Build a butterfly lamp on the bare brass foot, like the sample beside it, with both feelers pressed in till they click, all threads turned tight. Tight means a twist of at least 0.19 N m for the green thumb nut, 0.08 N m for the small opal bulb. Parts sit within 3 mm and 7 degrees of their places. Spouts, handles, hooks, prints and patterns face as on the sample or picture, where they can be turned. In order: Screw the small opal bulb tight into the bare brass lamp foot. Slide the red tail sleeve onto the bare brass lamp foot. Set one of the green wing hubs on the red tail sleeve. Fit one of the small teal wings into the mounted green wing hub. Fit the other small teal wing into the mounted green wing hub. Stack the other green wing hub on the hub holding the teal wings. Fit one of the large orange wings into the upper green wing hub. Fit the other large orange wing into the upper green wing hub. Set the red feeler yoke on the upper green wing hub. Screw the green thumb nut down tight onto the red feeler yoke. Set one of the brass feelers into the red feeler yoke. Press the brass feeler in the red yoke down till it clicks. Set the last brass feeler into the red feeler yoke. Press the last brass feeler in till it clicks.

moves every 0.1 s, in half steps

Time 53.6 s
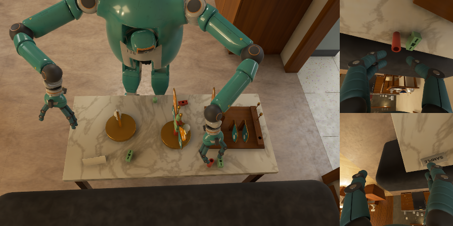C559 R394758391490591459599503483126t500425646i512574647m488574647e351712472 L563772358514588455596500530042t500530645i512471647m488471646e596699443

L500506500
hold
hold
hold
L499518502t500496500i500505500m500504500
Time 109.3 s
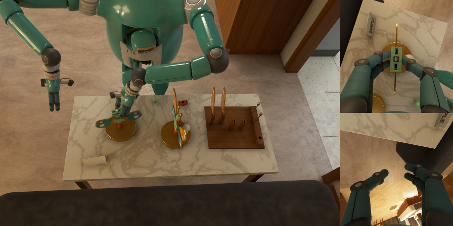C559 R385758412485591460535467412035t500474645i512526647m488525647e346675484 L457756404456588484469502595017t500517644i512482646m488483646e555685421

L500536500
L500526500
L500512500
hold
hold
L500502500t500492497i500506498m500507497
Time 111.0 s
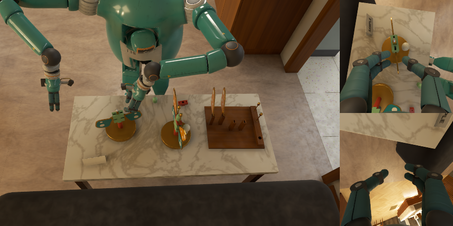C559 R385758412486591460535467412035t500474645i512526647m488525647e346675484 L470744408454588492488503599023t500520645i512480646m488480646e568680425

L571458516503538499500t500499500i500501500m500501500e563484531
L573460517501538498500t500495499i500504499m500505499
L573462517501538498500t500502501i500499501m500499501
L575464518501538498500
L575468516501538498500t500503501
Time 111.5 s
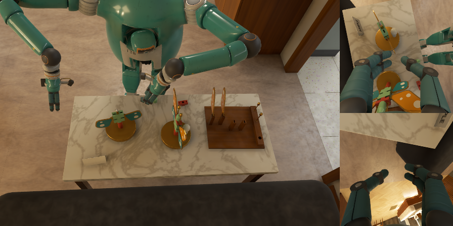C559 R385758412486591460535467412035t500474645i512526647m488525647e346675484 L490734413455589509523502597020t500519645i512481647m488482647e584677434

L575472516501538498500
L577474517503538499500m500499500
L579476517503538499500
L579480517500538500500e534490534
L579482517500538500500
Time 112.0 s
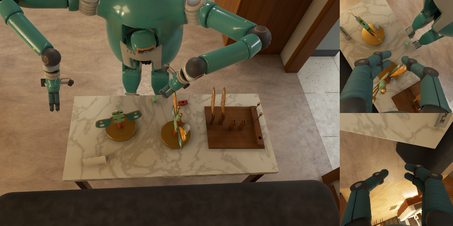C559 R385758412486591460535467412035t500474645i512526647m488525647e346675484 L511727417461589524555502584021t500520645i512481647m488481647e596677444

L581486518501538498500
L581490518501538498500
L582496516501538498500
L582500516501538498500
L581506518501538498500
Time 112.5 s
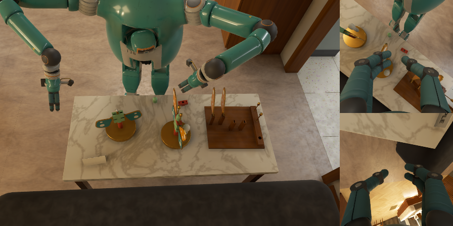C559 R385758412486591460535467412035t500474645i512526647m488525647e346675484 L534725422472589536580501560021t500520645i512481647m488481647e603676452

L579508517499538497500
L579512517499538497500
L579516517501538498500e518494531
L579522517500536500500
L578526515498536499500
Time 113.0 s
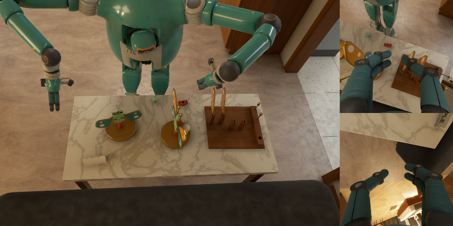C559 R385758412486591460535467412035t500474645i512526647m488525647e346675484 L555730427486590542596501529021t500520645i512481647m488481647e608676461

L571540516501538498500
L559550514501538498500
L541558509499530497500
L524560505498522499500
L512546502500514500500
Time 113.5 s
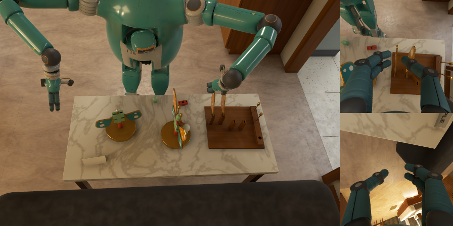C559 R385758412485591460535467412035t500474645i512526647m488525647e346675484 L568744430499590544600500502021t500520645i512481647m488481647e611679464

L504528500
L500512500
L498506499
hold
hold
hold
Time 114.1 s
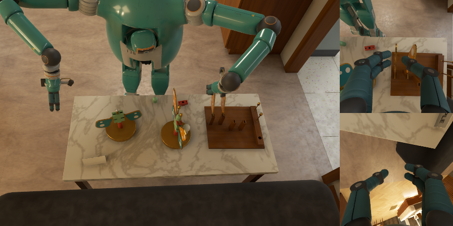C559 R385758412485591460535467412035t500474645i512526647m488525647e346675484 L568746430500590544600500501021t500520645i512481647m488481647e611681464

L498518499498498499500t500498499i500502499m500502499
L496536500497496501500t500492498i500506498m500507498
L497542501t500498500i500502500m500502500
L500536500t500494498i500505499m500505499
L500526500t500500501i500501501m500501501
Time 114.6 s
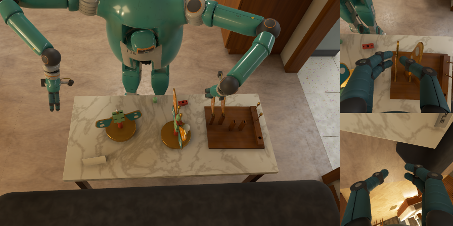C559 R385758412485591460535467412035t500474645i512526647m488525647e346675484 L567754430498590543600500503013t500515644i512485646m488485646e611684463

L500512500t500498501i500503501m500504501
L500504500t500498502i500503501m500503501
Lt500497501i500504500m500505500
Lt500495500i500505500m500506500
Lt500494500i500505500m500506500
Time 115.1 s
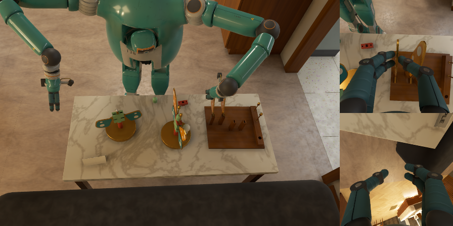C559 R385758412485591460535467412035t500474645i512526647m488525647e346675484 L567756430498590543600500503004t500511646i512490647m488491647e611684463

Lt500495500i500505500m500505500
L500498500t500497499i500502499m500503499
L500492500t500491495i500507497m500508496
L500482500t500484491i500512494m500514493
L500466500t500481489i500514493m500516492
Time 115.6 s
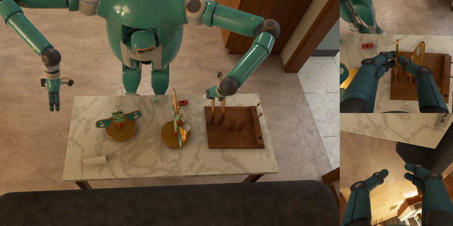C559 R385758412485591460535467412035t500474645i512526647m488525647e346675484 L567754430498590543600500503000t500509645i512492647m488493647e611684463

L500450500
L490440498500490500500i500514493m500516492
L476434495502480501500e496474500
L457428490502472501500
L437424485500466500500
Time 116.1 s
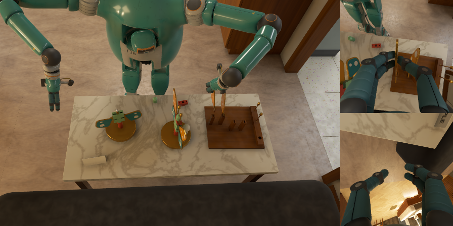C559 R385758412485591460535467412035t500474645i512526647m488525647e346675484 L562738429493590543599501516000t500508645i512493646m488493647e610678464

L427426483500464500500
L423428483502462501500
L418434484502462501500
L413440482502464501500
L409446480502464501500e468482462
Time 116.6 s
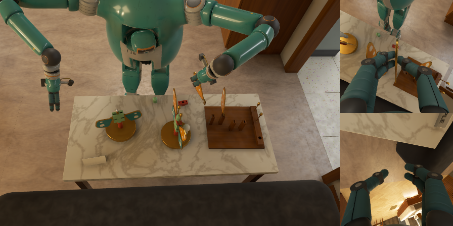C559 R385758412485591460535467412035t500474645i512526647m488525647e346675484 L541719424479590539588500548000t500508645i512493646m488493647e604674455

L407452479502462501500
L405460481500462500500
L401472479499464502500
L399478478499464502500
L398484476501464503500e451484460
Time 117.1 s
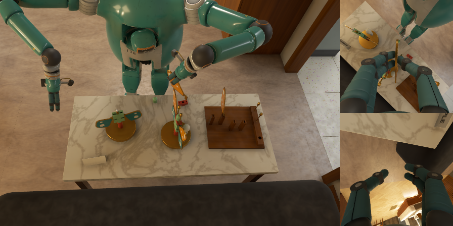C559 R385758412485591461535467412035t500474645i512526647m488525647e346675484 L517710419468590531569500572000t500508645i512493646m488493647e593671444

L398490476501464503500
L396496475499464502500
L397502473500464500500
L397502471499464502500
L398506469499464502500e433484468
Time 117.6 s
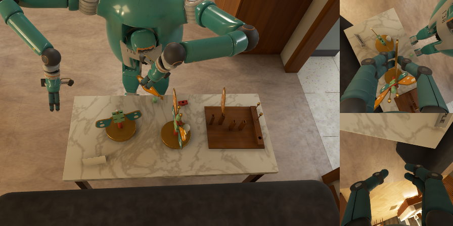C559 R385758412485591461535467412035t500474645i512526647m488525647e346675484 L489709412459589519542500591000t500508645i512493646m488493647e577667433

L398508469499464502500e428482470
L399508468499464502500e425484473
L401510468499464502500
L400514466499464502500
L400518466499466502500
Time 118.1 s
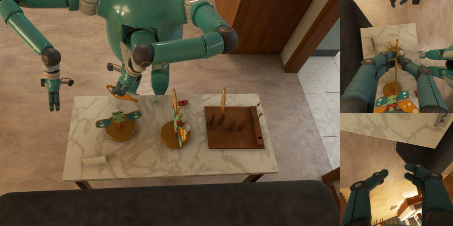C559 R385758412485591460535467412035t500474645i512526647m488525647e346675484 L461711403454589505510500599000t500508645i512493646m488493647e555664426

L401524466499466502500
L404532470497464501500e408494495
L413548475498464499500e413500499
L429562484499468502500e427510500
L464570495499474502500
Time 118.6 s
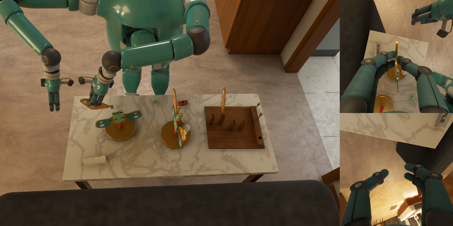C559 R385758412485591461535467412035t500474645i512526647m488525647e346675484 L434723395455589489476500597000t500508645i512493646m488493647e532665424

L497564503497482501500
L513548505
L513526505500498500500
L507510503
hold
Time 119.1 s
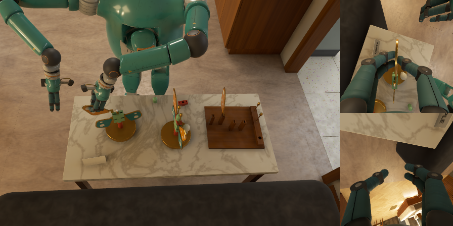C559 R385758412485591460535467412035t500474645i512526647m488525647e346675484 L435733396456588485468500595000t500508645i512493646m488493647e532667424

L503500499
hold
hold
hold
L501506503495498496500
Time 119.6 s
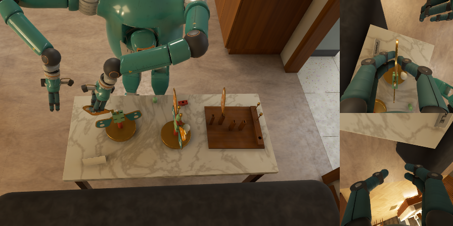C559 R385758412485591460535467412035t500474645i512526647m488525647e346675484 L435733396456588485468500595000t500508645i512493646m488493647e532667424

L502514505490496492500
L502516505492498493500
L502516501
L500518500
L500520500
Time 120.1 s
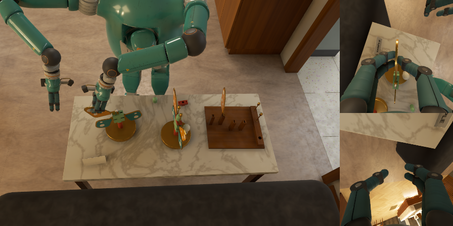C559 R385758412485591460535467412035t500474645i512526647m488525647e346675484 L436737396460589480467506594000t500508645i512493646m488493647e530666424

L499522502
L499522502
L500514500
hold
hold
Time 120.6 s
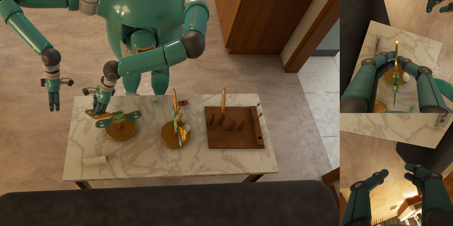C559 R385758412485591460535467412035t500474645i512526647m488525647e346675484 L436741396460589480467506594000t500508645i512493646m488493647e529668423

hold
Lt500491496i500507497m500509496
L500498500t500500501i500501500m500501500
Lt500501500i500499500m500498500
Lt500502500i500497500m500497500
L500498500t500503499i500496499m500496499
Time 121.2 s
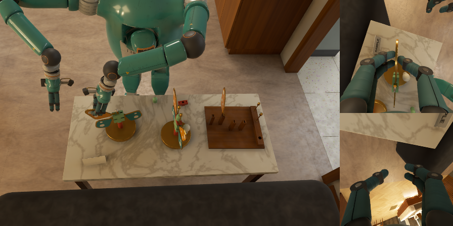C559 R385758412485591460535467412035t500474645i512526647m488525647e346675484 L436741396460589480467506594003t500511646i512490647m488490647e529668423

L502492501t500499499i500501499m500501499
L513472505t500507500i500493500m500492500e515476506
L527450513500504500500t500508500i500492500m500491500e531464508
L549436519501516498500m500492500e557466507
L569436522503528497500t500504500e579478507
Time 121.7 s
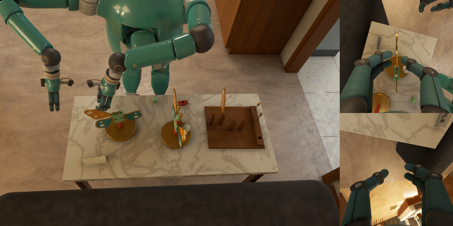C559 R385758412486591461535467412035t500474645i512526647m488525647e346675484 L444730400459590483474506596020t500519645i512482646m488482646e536662425

L585448524504534495500
L596462524502538494500
L603478522502538494500
L604486520504538495500
L604494520502538494500e587512525
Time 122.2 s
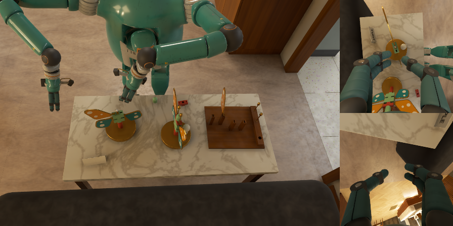C559 R385758412486591460535467412035t500474645i512526647m488525647e346675484 L467722405460591497505505600022t500520645i512481646m488481647e562663428

L606498519502538494500e581510529
L606500519502538494500e578512532
L604504519502538494500
L604502519500538494500
L604502519500538494500
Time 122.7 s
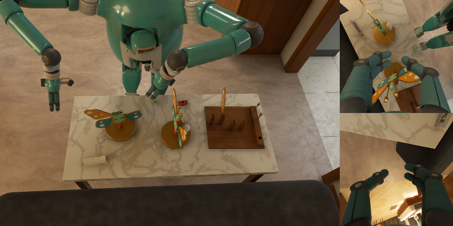C559 R385758412486591460535467412035t500474645i512526647m488525647e346675484 L495722411465593511539504592022t500520645i512481646m488481647e583666437

L604504519500538496500
L604504519498538495500e555504547
L604506520498538495500e550500549
L603506522498538493500
L603508522500538494500
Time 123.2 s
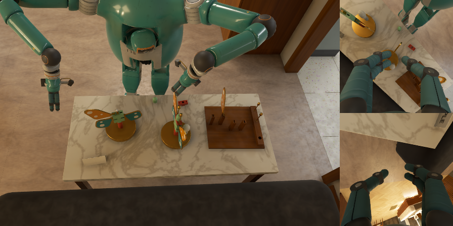C559 R385758412486591460535467412035t500474645i512526647m488525647e346675484 L527724417476595521571502571022t500520645i512481646m488481647e598668450

L604506520498538495500
L604508520497538497500
L603510522498538495500
L603514522498536495500
L601518522497538497500
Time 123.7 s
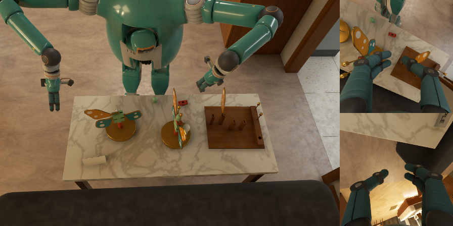C559 R385758412486591460535467412035t500474645i512526647m488525647e346675484 L555727423487596524591501543022t500520645i512481646m488481647e609670465

L599526521495538496500
L595538519495538496500
L585554518497538497500
L574568513497536497500
L550574509497530497500
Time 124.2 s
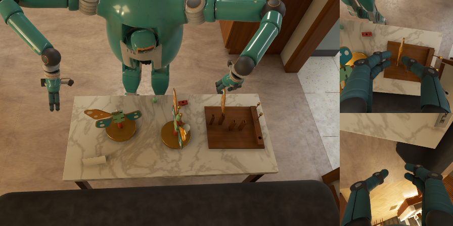C559 R385758412486591460535467412035t500474645i512526647m488525647e346675484 L578740427498597524600500510022t500520645i512481646m488481647e614671477

L528572504496522499500
L510552502498512499500
L502528501498504499500
L500512500
L500504500
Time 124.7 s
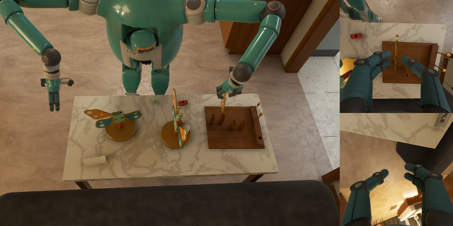C559 R385758412485591460535467412035t500474645i512526647m488525647e346675484 L580750428500597522600500502022t500520645i512481646m488481647e615673478

hold
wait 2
L500520500t500499500
L500538500499500502500t500494498i500503499m500504499e499502491
L500544500t500497500i500502500m500503500
L499536497t500497499m500502499
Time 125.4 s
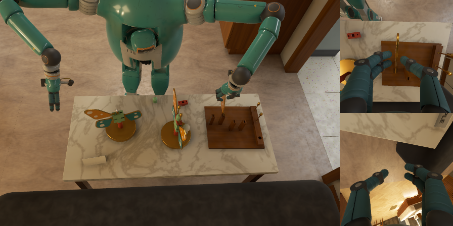C559 R385758412485591460535467412035t500474645i512526647m488525647e346675484 L580756427499598522600501502016t500516644i512483646m488483646e615674476

L500526500t500493498i500506499m500506498
L500512500t500497501i500503501m500504501
Li500503501m500502501
L500502500t500499502i500503501m500502501
Lt500496500i500505500m500504500
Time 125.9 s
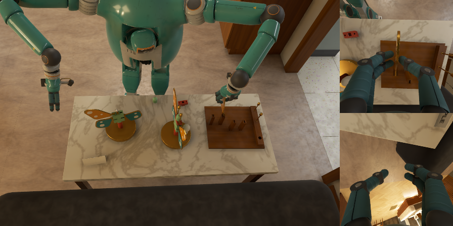C559 R385758412485591460535467412035t500474645i512526647m488525647e346675484 L580760427499598522600501502009t500513646i512487647m488487646e615675475

Lt500495500i500505500m500505500
Lt500495500i500505500m500505500
L500496500t500499500i500505500m500505500
L500490500t500496498i500504499m500503499
L500482500t500488494i500508496m500508496
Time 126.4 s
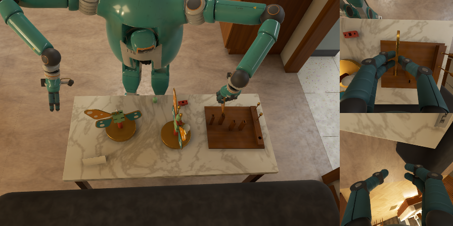C559 R385758412485591460535467412035t500474645i512526647m488525647e346675484 L580759427499598522600500502001t500510646i512492647m488492647e615675475

L500466500t500481490i500512493m500512493
L497450501t500481489i500513493m500513493
L485438499500508500500t500481490i500514493m500514493
L469432497500518500500t500482491m500514494
L445428494502526501500
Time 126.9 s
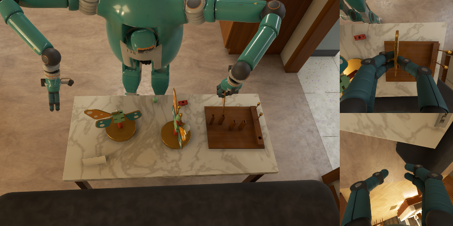C559 R385758412485591460535467412035t500474645i512526647m488525647e346675484 L577746427500598522600501496000t500507645i512492646m488492646e614672477

L426428493503528499500
L414430490503530499500
L408436488502532501500e466484433
L406442488502534501500e456484425
L404446487501532498500e447488420
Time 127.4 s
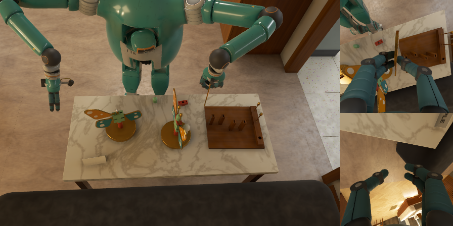C559 R385758412485591461535468412035t500474645i512526647m488525647e346675484 L555728425507597522594500467000t500507645i512492646m488492646e606669461

L401450485500532500500e440486421
L398458487502532501500
L394464485502534501500
L393470483502534501500
L392480480500534500500e405484434
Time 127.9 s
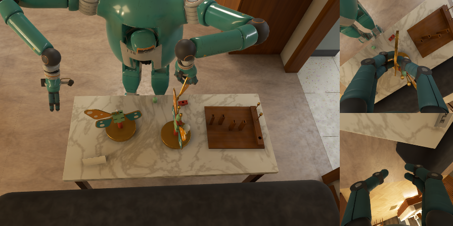C559 R385758412485591461535467412035t500474645i512526647m488525647e346675484 L527717421514597520580500440000t500507645i512492646m488492646e587666440

L389492481500534500500e397472445
L392508480500534500500e396480452
L395520479500534500500e395500455
L397534478500534500500e396518458
L399540478500536500500e397522467
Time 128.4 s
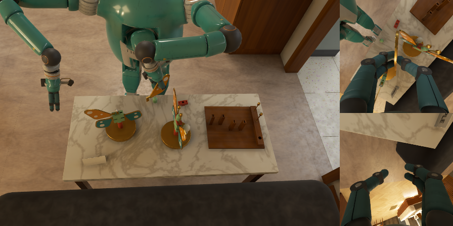C559 R385758412485591460535467412035t500474645i512526647m488525647e346675484 L498719415521597514557500418000t500507645i512492646m488492646e558664427

L405552481500536500500e399530472
L411554481500534500500e407532481
L427556483500526500500
L446554486498518499500
L468540490497510501500
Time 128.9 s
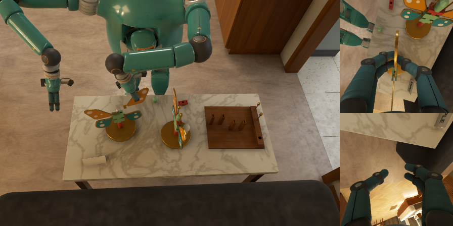C559 R385758412485591460535467412035t500474645i512526647m488525647e346675484 L477734410525596509533500406000t500507645i512492646m488492646e535673422

L483522494
L494508498
L498504499
hold
hold
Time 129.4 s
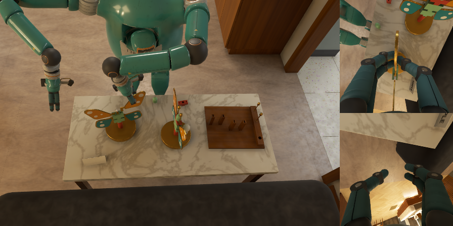C559 R385758412485591460535467412035t500474645i512526647m488525647e346675484 L475737409525597508531500405000t500507645i512492646m488492646e533675422

hold
L498508495507500505500
L495516492512500509500
L497518492509498505500
L499516497
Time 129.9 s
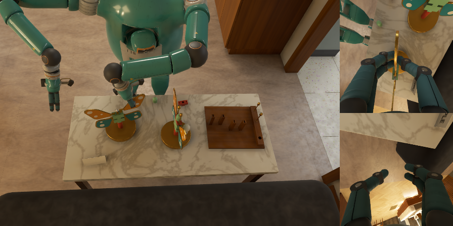C559 R385758412485591461535467412035t500474645i512526647m488525647e346675484 L474740408521597513532506405000t500507645i512492646m488492646e533678421

L499518502
L499520504500498500500
L499520504500494500500
L499522502500494500500
L499514502500496500500
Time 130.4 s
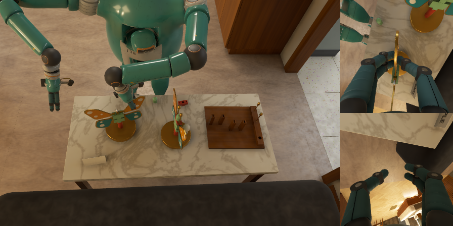C559 R385758412485591460535467412035t500474645i512526647m488525647e346675484 L474745409521597514535506407000t500507645i512492646m488492646e533681421

Lt500483491m500515493
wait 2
Lt500491496i500507497m500508497
L500498500t500499500i500501500m500501500
Lt500501500i500499500m500499500
Lt500502500i500497500m500497500
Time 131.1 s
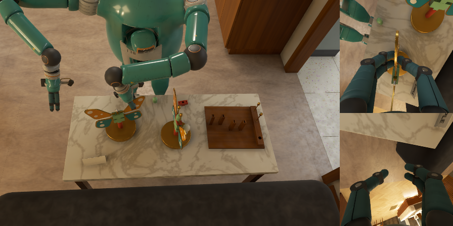C559 R385758412485591460535467412035t500474645i512526647m488525647e346675484 L473745409520597514536506407002t500509646i512490647m488490647e533681420

Lt500503499i500496499m500496499
L498494499t500499499i500501499m500501499
L493470495t500507500i500493500m500493500
L491444495t500516500i500485500m500485500e492466505
L509428510500502500500t500517501i500484501m500484501e510452506
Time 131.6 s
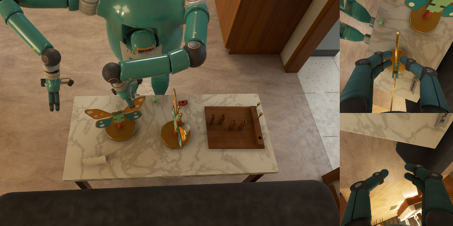C559 R385758412485591460535467412035t500474645i512526647m488525647e346675484 L472737408521597514535506407023t500520645i512480646m488480646e532678421

L533428532498504499500t500512500
L556452554498504499500
L573484567498504499500i500498500m500498500
L576518570500504500500
L572540570501504498500
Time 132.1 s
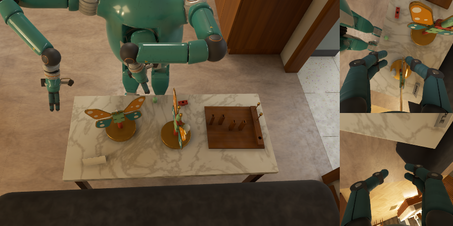C559 R385758412486591460535467412035t500474645i512526647m488525647e346675484 L489731424521597511532504405039t500529645i512473647m488472647e549671423

L561558570501504498500e557518507
L553568568498506499500e545522506
L547576563498506499500e535532503
L544584558e530542499
L550584549500504500500
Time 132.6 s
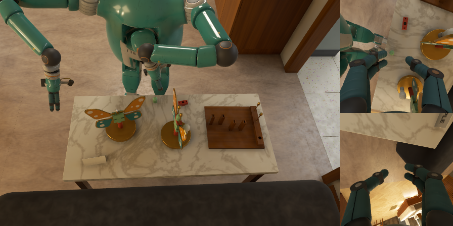C559 R385758412486591461535467412035t500474645i512526647m488525647e346675484 L503751441522597509528503404039t500529645i512472647m488472647e561678424

L558582539498506499500
L569576522
L581570506498504499500
L591560492498506499500
L592554484
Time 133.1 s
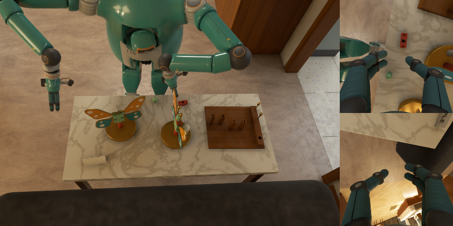C559 R385758412486591460535467412035t500474645i512526647m488525647e346675484 L524770444523597506523501403039t500529645i512472647m488472647e578689429

L576552482498504499500
L553552486
L527540491
L508524497
L500510500
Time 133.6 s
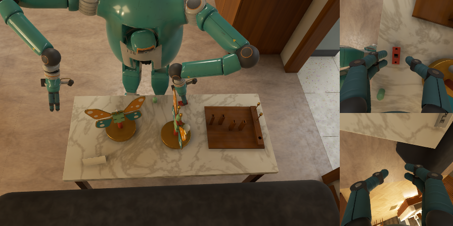C559 R385758412485591460535467412035t500474645i512526647m488525647e346675484 L534780441523597506522500402039t500529645i512472647m488472647e589694436

L500504500
L500502500
hold
hold
hold
L499518502t500496500i500505500m500505500
